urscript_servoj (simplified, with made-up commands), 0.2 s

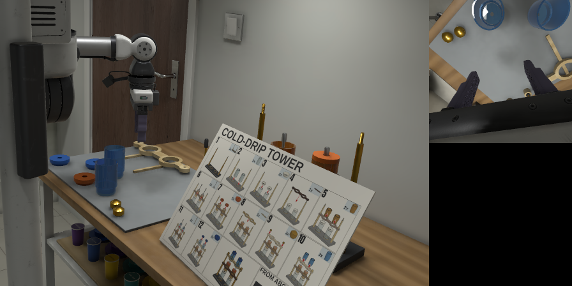R joints -80 94 86 117 85 91 1, 645 157 178, 0 0 -100, 62 78 0, 75. Torso joints 681. Base. Camera -218 -710 548, 77 56 -30, 60 -79 8
servoj([-1.3972, 1.6404, 1.5059, 2.0422, 1.4761, 1.5928, 0.0244])
rq_move(81)
set_torso([0.681])
set_base([0.000, 0.000, 0.0000])

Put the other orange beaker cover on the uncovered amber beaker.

servoj([-1.5232, 1.6142, 1.5335, 2.0397, 1.5111, 1.5815, 0.2512])
